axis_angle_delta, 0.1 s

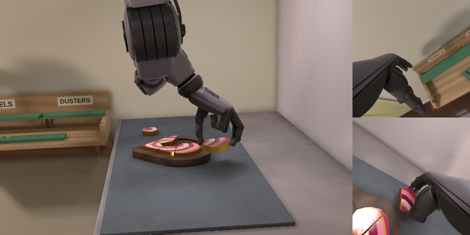R 187 -414 71, -1 0 -100, -15 -99 0, 63, tips 15 7 125, 24 85 125, 5 84 125, -12 42 57, -28 39 52. L 592 425 264, 0 0 -100, -100 0 0, 96, tips 15 12 123, 26 -105 124, 5 -106 125, -16 -106 122, -40 -102 103. Camera -958 -253 404, 97 -5 -23, -6 -100 -4

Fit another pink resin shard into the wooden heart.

right position: 4.3 2.1 0.0; rotation: 0.01 -0.03 1.00 16.5; gripper: 4.8; thumb: 0.1 0.7 0.0; index: 0.0 -0.5 0.0; middle: 0.0 -0.4 0.0; ring: 0.0 -0.1 0.1; little: 0.0 -0.1 0.1
left position: 0.0 0.0 0.0
